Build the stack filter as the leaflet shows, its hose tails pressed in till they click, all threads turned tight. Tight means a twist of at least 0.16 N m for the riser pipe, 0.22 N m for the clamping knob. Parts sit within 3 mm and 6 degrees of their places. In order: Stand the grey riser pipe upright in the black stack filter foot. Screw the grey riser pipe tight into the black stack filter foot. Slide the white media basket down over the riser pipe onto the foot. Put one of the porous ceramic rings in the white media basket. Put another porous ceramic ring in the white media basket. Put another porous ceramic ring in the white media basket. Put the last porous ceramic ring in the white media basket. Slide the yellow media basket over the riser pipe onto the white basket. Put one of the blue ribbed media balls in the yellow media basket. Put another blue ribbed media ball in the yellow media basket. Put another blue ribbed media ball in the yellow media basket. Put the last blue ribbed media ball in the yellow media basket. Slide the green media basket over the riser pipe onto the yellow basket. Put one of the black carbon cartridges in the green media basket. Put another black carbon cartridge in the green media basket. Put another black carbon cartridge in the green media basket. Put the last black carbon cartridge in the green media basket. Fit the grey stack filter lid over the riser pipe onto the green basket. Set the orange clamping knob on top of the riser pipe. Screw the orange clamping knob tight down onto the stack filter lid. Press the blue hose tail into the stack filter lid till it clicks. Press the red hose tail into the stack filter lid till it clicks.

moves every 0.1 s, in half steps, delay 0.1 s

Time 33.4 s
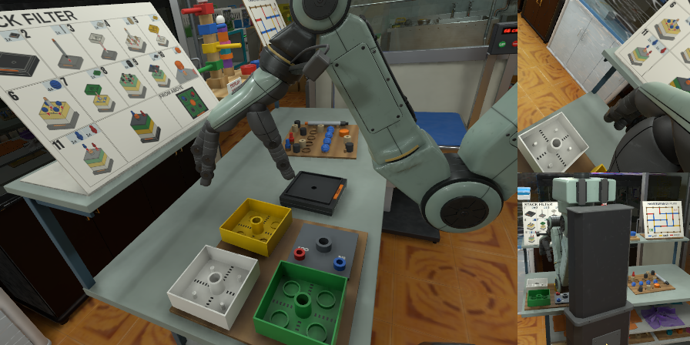C531 R487561351500600500400500510115t519487648i527625649m505626650r484626645e566573340

hold
B500500498
B500500494
B500500488
B500500482
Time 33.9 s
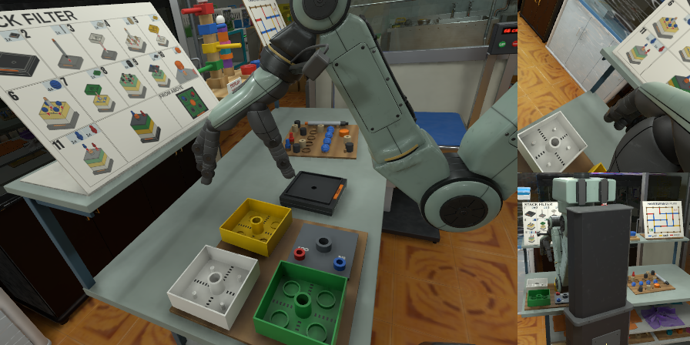C531 R487561353500600500401500512115t519487648i527625649m505626650r484626645e566573341

B500500476
R501500501 B500500470
B500500464
R500500503 B500500459
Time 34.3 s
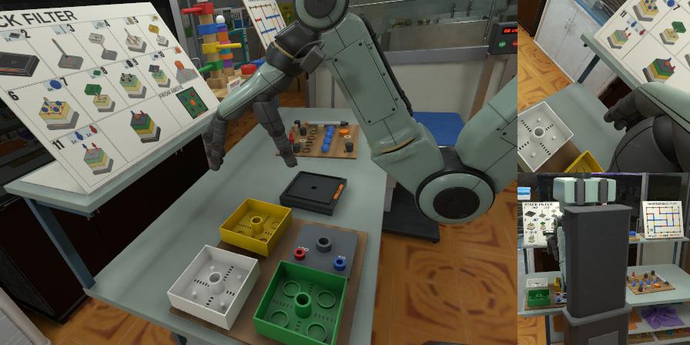C531 R490561366500600500402500520115t519487648i527625649m505626650r484626645e568573347

B500500455
B500500451
B500500447
B500500443
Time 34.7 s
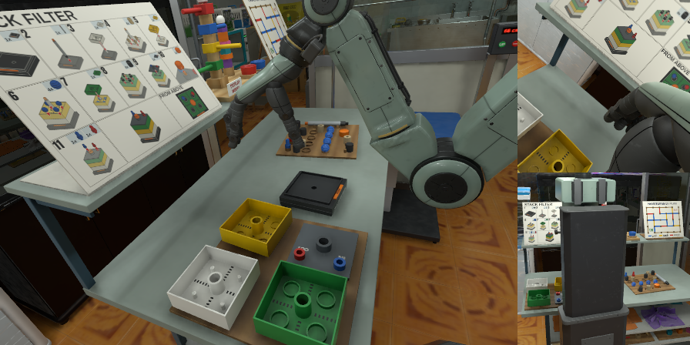C531 R496561384500600500405500533115t519487648i527625649m505626650r484626645e571573354

B500500440
B500500436
R502500501 B500500434
B500500433
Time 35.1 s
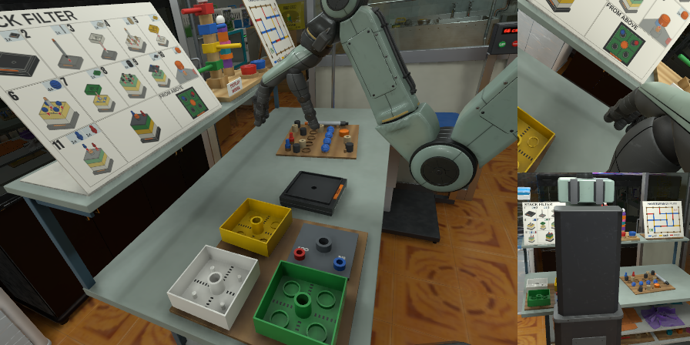C531 R510561409500600500413500550115t519487648i527625649m505626650r484626645e577573365

B500500432
B500500431
B500500430
B500500431
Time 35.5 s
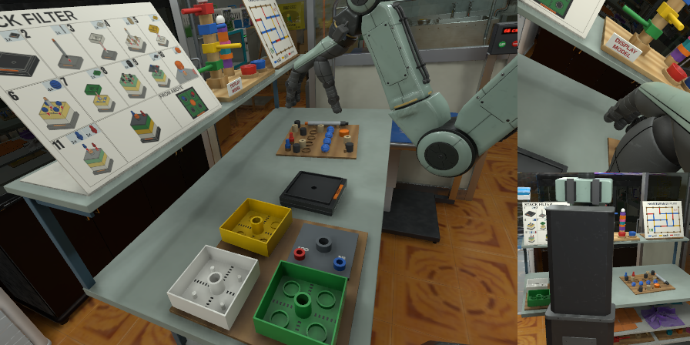C531 R530561433500600500426500567115t519487648i527625649m505626650r484626645e586573376

B500500433
B500500434
B500500436
B500500438
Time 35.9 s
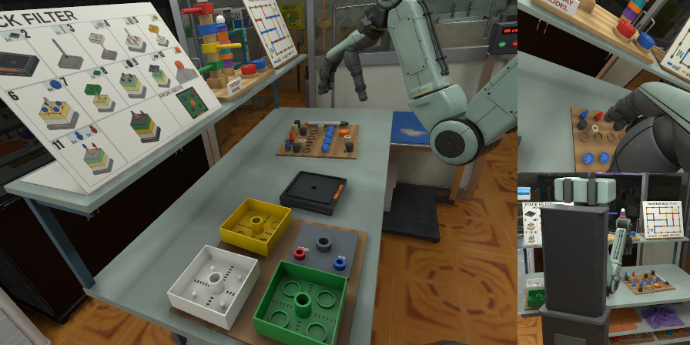C531 R554561452500600500441500581115t519487648i527625649m505626650r484626645e598573385

B500500441
B500500444
B500500448
B500500453
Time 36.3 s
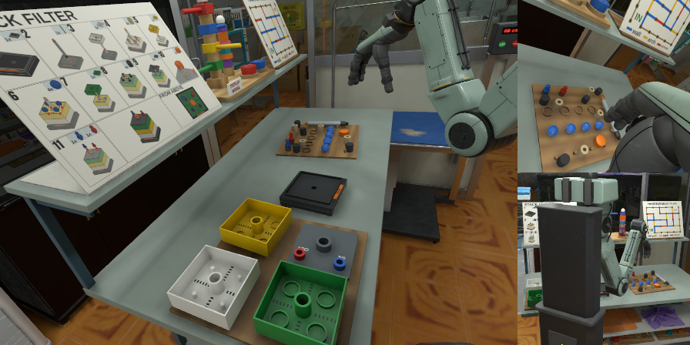C531 R578561464500600500456500590115t519487648i527625649m505626650r484626645e609573390

B500500458
R498500499 B500500462
B500500467
B500500473
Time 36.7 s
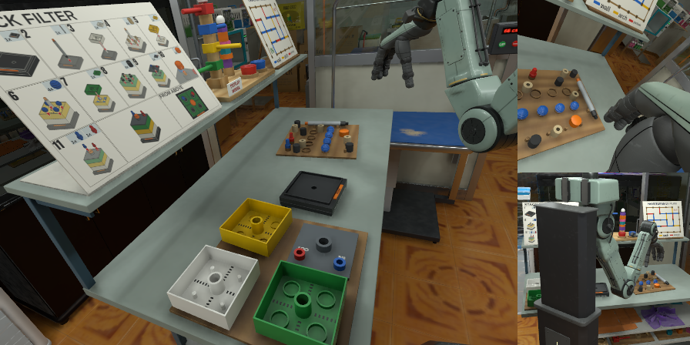C531 R596561470500600500468500595115t519487648i527625649m505626650r484626645e618573393

B500500479
B500500484
R497500499 B500500490
hold
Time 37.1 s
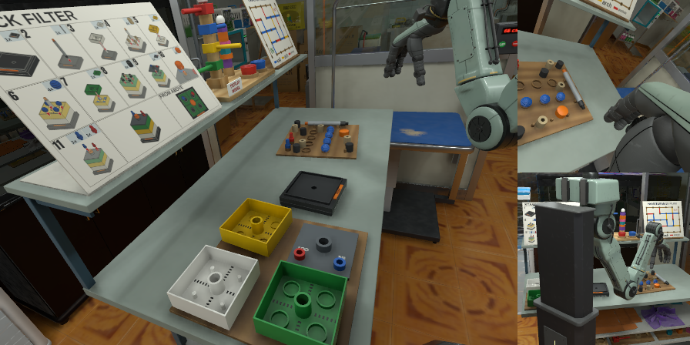C531 R604561472500600500473500596115t519487648i527625649m505626650r484626645e623573394

R498498501
hold
R500500500
hold
hold
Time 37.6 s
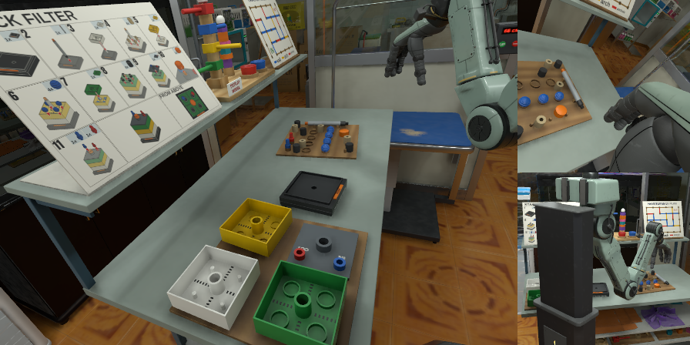C531 R604561472500600500474500596115t519487648i527625649m505626650r484626645e623573394

hold
B500500498
B500500493
B500500485
B500500476
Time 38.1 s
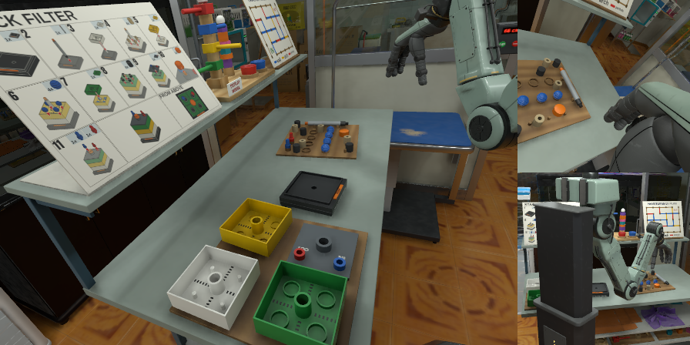C531 R606561473500600500475500597115t519487648i527625649m505626650r484626645e623573394

R503500501 B500500468
B500500462
B500500456
R502500499 B500500450
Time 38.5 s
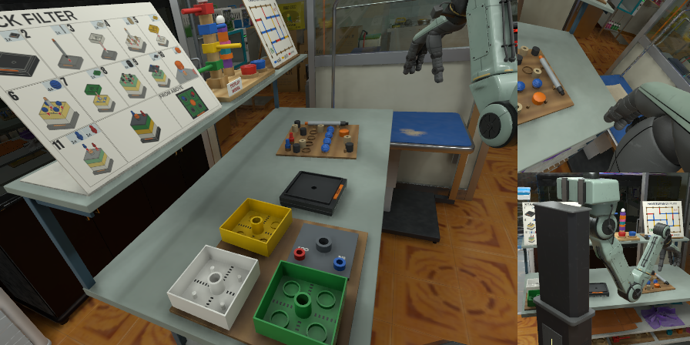C531 R621561475500600500485500599115t519487648i527625649m505626650r484626645e630573395

B500500445
B500500441
B500500438
B500500435
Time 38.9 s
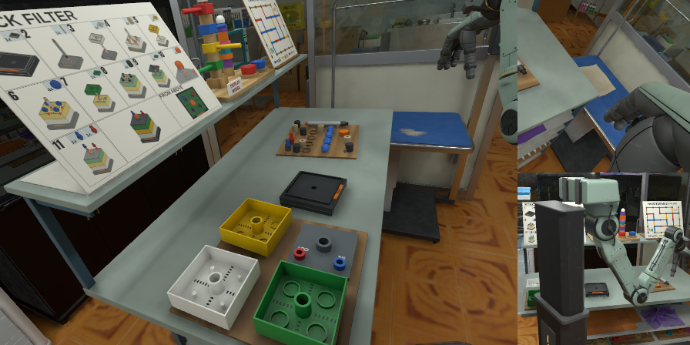C531 R647561475500600500502500600115t519487648i527625649m505626650r484626645e641573395

B500500434
B500500433
B500500434
B500500435
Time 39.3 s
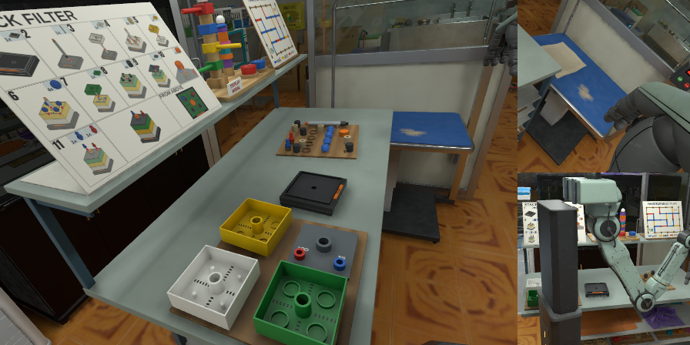C531 R677561469500600500522500597115t519487648i527625649m505626650r484626645e655573392

B500500437
B500500441
B500500445
B500500450
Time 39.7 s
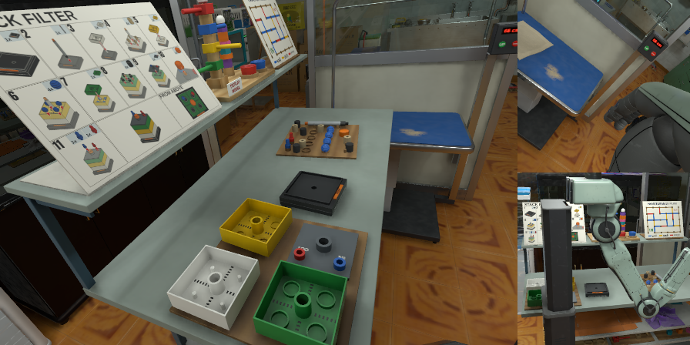C531 R706561457500600500542500591115t519487648i527625649m505626650r484626645e669573385

B500500456
B500500462
B500500469
B500500476
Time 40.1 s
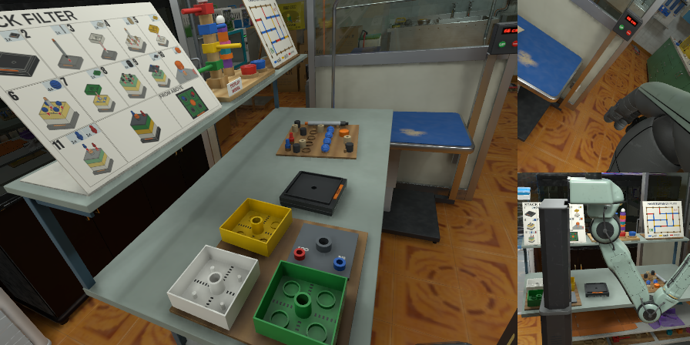C531 R721561447500600500553500585115t519487648i527625649m505626650r484626645e676573380

R497500501 B500500484
R497500503 B500500492
B502500498
B509500500
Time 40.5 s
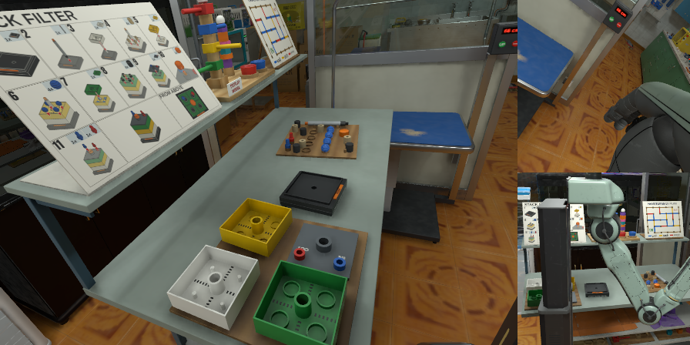C531 R724561445500600500555500583115t519487648i527625649m505626650r484626645e678573379

B517500500
B526500500
B534500500
B541500500
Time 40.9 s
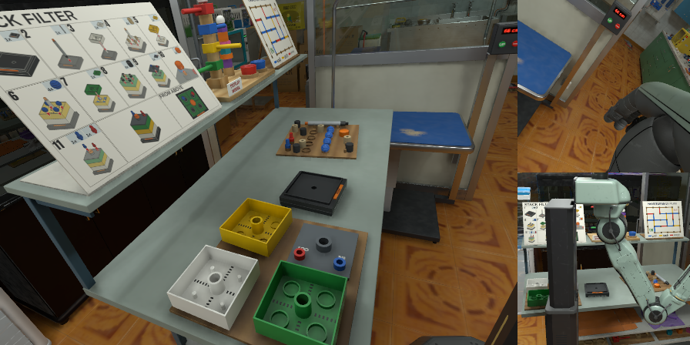C531 R729561452500600500555500583115t519487648i527625649m505626650r484626645e681573385

B547500500
B552500499
B556500499
B559500499
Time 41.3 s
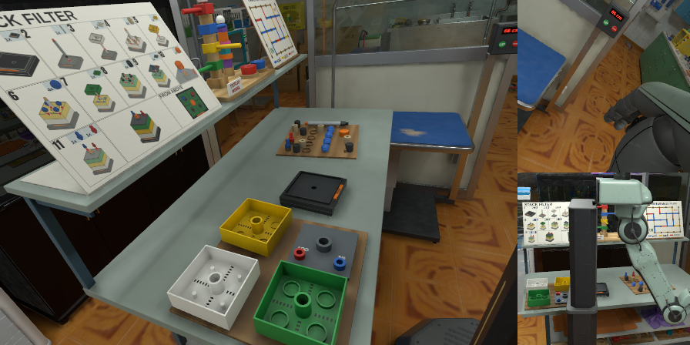C531 R743561472500600500555500583115t519487648i527625649m505626650r484626645e696573407

B561500499
R500500500 B561500499
B561500499
B559500499
